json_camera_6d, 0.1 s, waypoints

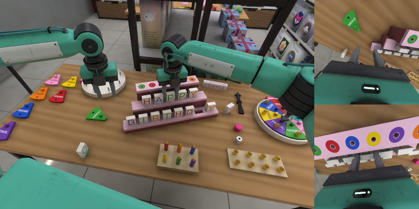R 56 -46 657, 0 67 74, 98 -16 15, 42. L -191 -40 579, -1 67 74, 98 -15 15, 42. Base. Camera 1389, 0 -67 -74
{"right": {"position": [0.056, -0.046, 0.657], "rotation": [-0.220, -0.721, 0.657, 0.976, -0.165, 0.145], "gripper": 0.042}, "left": {"position": [-0.191, -0.040, 0.579], "rotation": [-0.208, -0.728, 0.653, 0.978, -0.146, 0.148], "gripper": 0.042}, "base": [0.000, 0.000, 0.000]}

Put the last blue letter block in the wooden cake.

{"right": {"position": [0.056, -0.059, 0.642], "rotation": [-0.213, -0.723, 0.658, 0.977, -0.165, 0.136], "gripper": 0.042}, "left": {"position": [-0.190, -0.040, 0.579], "rotation": [-0.205, -0.728, 0.654, 0.979, -0.144, 0.147], "gripper": 0.042}, "base": [-0.001, 0.000, 0.000]}
